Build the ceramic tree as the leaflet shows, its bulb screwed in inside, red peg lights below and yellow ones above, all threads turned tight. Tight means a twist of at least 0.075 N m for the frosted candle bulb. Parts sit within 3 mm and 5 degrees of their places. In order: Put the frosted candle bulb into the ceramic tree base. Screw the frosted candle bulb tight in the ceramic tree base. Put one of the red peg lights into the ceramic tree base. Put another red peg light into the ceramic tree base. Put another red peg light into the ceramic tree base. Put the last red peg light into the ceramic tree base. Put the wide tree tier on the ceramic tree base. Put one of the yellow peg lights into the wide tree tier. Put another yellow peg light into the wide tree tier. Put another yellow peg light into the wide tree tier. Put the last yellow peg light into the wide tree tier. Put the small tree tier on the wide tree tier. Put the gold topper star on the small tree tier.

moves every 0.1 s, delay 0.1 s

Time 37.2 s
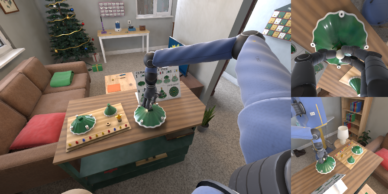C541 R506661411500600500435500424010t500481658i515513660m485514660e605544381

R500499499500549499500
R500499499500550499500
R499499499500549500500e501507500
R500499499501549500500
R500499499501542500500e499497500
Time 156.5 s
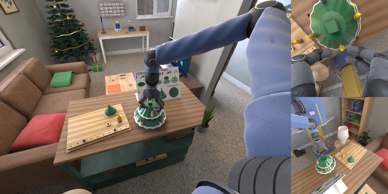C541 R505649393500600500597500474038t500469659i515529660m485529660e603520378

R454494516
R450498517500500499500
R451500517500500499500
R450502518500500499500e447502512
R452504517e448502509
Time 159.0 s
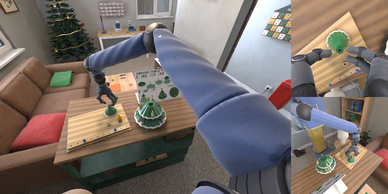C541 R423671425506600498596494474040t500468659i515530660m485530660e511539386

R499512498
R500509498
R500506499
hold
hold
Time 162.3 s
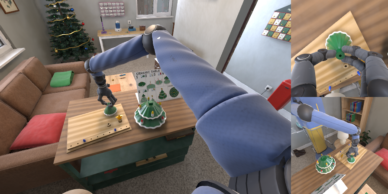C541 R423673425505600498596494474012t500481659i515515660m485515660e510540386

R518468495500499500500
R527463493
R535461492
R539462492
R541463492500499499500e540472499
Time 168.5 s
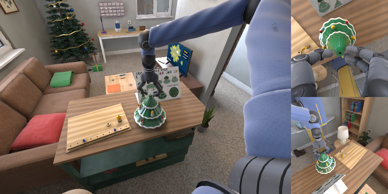C541 R505632410506600500598494479031t500473659i515526660m485526660e597508376

R482486496500508500500t500504498i500497499m500497499
R472496495500512500500t500498500i500500501m500500501e479500508
R465505494501516501500t500500499i500498500m500498500e473504511
R460511492501518501500t500498502i500500501m500501501e469509513
R459515492501518501500e468514514
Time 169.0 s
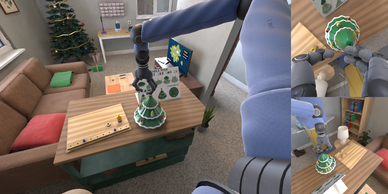C541 R494627408505600500593495463027t500474658i515524660m485524660e588506378

R459520492501518501500e468517514
R459522492501518502500e468520514
R459524492501518502500e468522513
R459526492501519502500e466523512
R459530492501519502500
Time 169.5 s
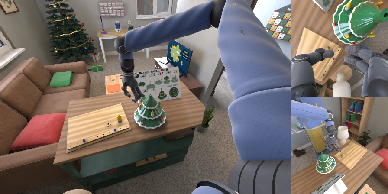C541 R472638405503600499575497433028t500474659i515524660m485524660e569514385

R460531492501518501500
R461535492501517501500
R464537493501516502500
R472537494501513502500
R480534495501509501500e479525504
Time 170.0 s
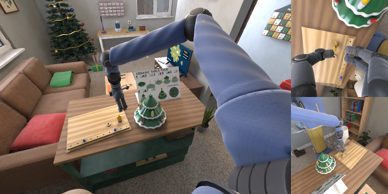C541 R451657401501600499548498412028t500474659i515524660m485524660e550529391

R489527496501505501500e487520503
R496518498
R500509499
hold
hold
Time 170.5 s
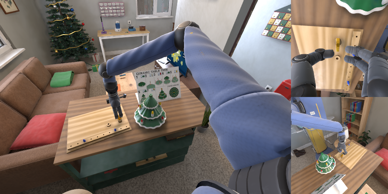C541 R446671400500600499540499408028t500474659i515524660m485524660e543538392

hold
R501508501
R503517504
R503520504
R501519502
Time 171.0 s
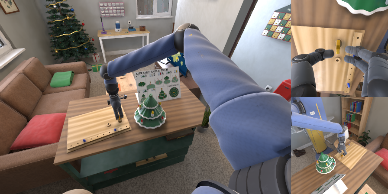C541 R446674401500600500540500409028t500474659i515524660m485524660e544541393

R500517499
R500515498
R500511499501501500500
R500507499
R500503499
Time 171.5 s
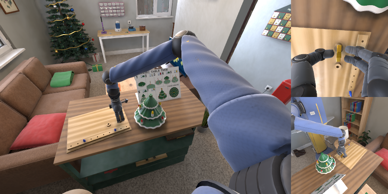C541 R447684402500600500540500408028t500474659i515524660m485524660e543547393

hold
hold
Rt500505500i500495500m500496500
Rt500506500m500495500
Ri500495500m500495500
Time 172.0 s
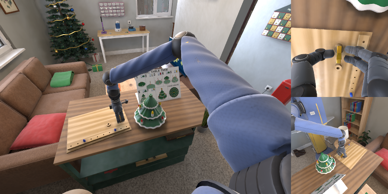C541 R447685402500600500540500408024t500476659i515522660m485523660e542548393

Rt500504500i500495500m500495500
Ri500495500m500495500
Rt500503500i500495500m500495500
Rt500503500i500495500m500495500
Rt500504500i500495500m500495500
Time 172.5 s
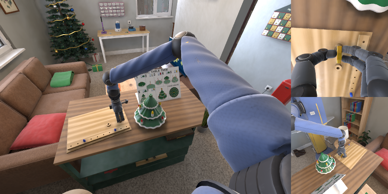C541 R447685402500600500540500408011t500482659i515515660m485516660e542548393

Rt500500499i500499500m500499500
Rt500502498i500498499m500499499
R499499499t500504496i500497497m500497497
Rt500506496i500496497m500496497
hold
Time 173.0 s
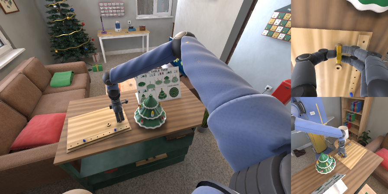C541 R447685402500600500540500408008t500483658i515513660m485514660e542548393

Ri500495498m500495498
hold
R500495499e500498500
R500492499e500496500
R499489499e499493499
R499487498e500493499
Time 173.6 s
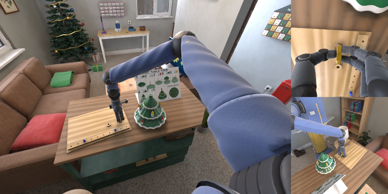C541 R447684402500600500540500408007t500483658i515513660m485513659e543547393

R499485499
R499484499
R500491498
hold
hold
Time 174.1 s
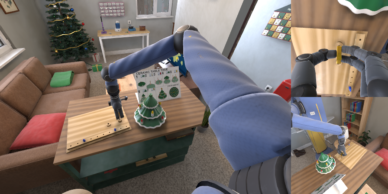C541 R447677402500600500540500408007t500483658i515513660m485513659e543541392

hold
R502489499
R505479499
R512469500500502500500
R519464501500503500500
R525460502500503500500
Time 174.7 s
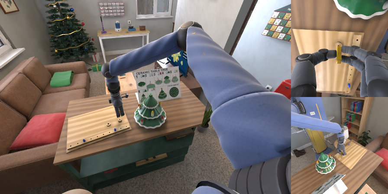C541 R450669402500600500539500408007t500483658i515513660m485513659e548537392

R528460502499503500500e531477495
R531460503499504499500
R532461503500504499500
R533462502500504499500
R534461503499505499500
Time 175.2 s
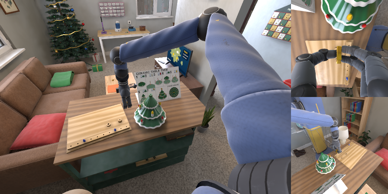C541 R465649404499600500533501405007t500483658i515513660m485513659e566525389

R534462503499505499500e535483489
R535463502499505499500e535482487
R536464502500505499500e536484486
R536465502500504499500e535488486
R536465503499504499500e534488485
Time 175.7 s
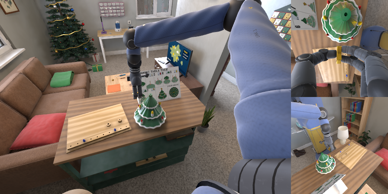C541 R484629406499600500524501403007t500483658i515513660m485513659e587515382

R535467503499505499500e532487484
R531472503500504499500e525478482
R525479502500503499500e516473482
R516488501500502499500e508478487
R508498500e503489494
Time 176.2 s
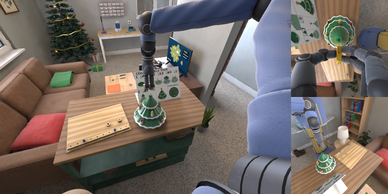C541 R502614408499600500517500401007t500483658i515513660m485513659e602504372

R503501500500501499500e501497499
Re501501500
hold
hold
hold
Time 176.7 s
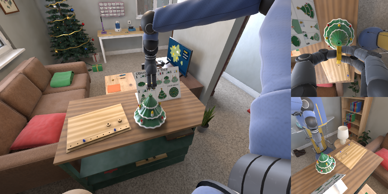C541 R504614409500600500515500401007t500483658i515513660m485513659e603501370

hold
R499499498
Rt500505499
R499498498
hold
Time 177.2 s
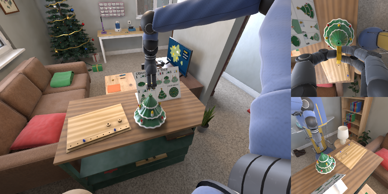C541 R504614409500600500515500401007t500483658i515513660m485513659e602501370

hold
hold
R502506499
R504514500500499500500
R504517501
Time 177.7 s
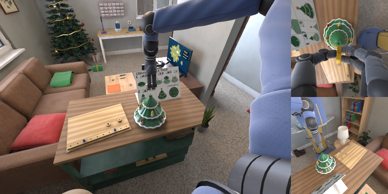C541 R505616409500600500515500401007t500483659i515513660m485513660e603501371

R503514500
R501510499
R500505498
R499504498
R499504498
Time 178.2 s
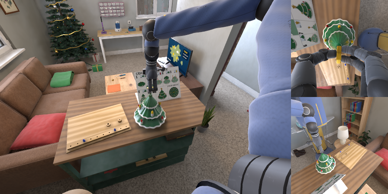C541 R506622409500600500516500401007t500483659i515513660m485513660e603505372

hold
hold
hold
R500500498
R500503498e500502501
R499504498e500502501
